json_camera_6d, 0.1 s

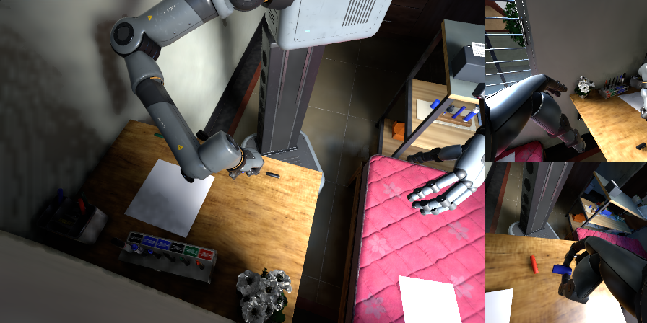R 0 32 772, -14 56 81, 82 -40 42, 5, tips 17 30 107, 25 59 109, 6 44 68, -13 42 60. L 364 35 541, -62 33 71, 34 -70 62, 96, tips 17 13 122, 29 -106 123, 6 -107 125, -18 -107 121. Base. Camera 754, -1 -51 -86
{"right": {"position": [0.000, 0.032, 0.772], "rotation": [-0.561, -0.723, 0.404, 0.816, -0.401, 0.416], "gripper": 0.005, "thumb": [0.017, 0.030, 0.107], "index": [0.025, 0.059, 0.109], "middle": [0.006, 0.044, 0.068], "ring": [-0.013, 0.042, 0.060]}, "left": {"position": [0.364, 0.035, 0.541], "rotation": [-0.710, -0.626, -0.323, 0.337, -0.705, 0.625], "gripper": 0.096, "thumb": [0.017, 0.013, 0.122], "index": [0.029, -0.106, 0.123], "middle": [0.006, -0.107, 0.125], "ring": [-0.018, -0.107, 0.121]}, "base": [0.000, 0.000, 0.000]}

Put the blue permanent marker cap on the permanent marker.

{"right": {"position": [-0.018, 0.043, 0.748], "rotation": [-0.454, -0.726, 0.516, 0.882, -0.281, 0.379], "gripper": 0.002, "thumb": [0.017, 0.032, 0.106], "index": [0.025, 0.057, 0.108], "middle": [0.006, 0.044, 0.068], "ring": [-0.013, 0.042, 0.060]}, "left": {"position": [0.364, 0.035, 0.541], "rotation": [-0.710, -0.625, -0.324, 0.337, -0.706, 0.623], "gripper": 0.096, "thumb": [0.017, 0.013, 0.122], "index": [0.029, -0.106, 0.124], "middle": [0.006, -0.107, 0.125], "ring": [-0.018, -0.107, 0.121]}, "base": [0.000, 0.000, 0.000]}
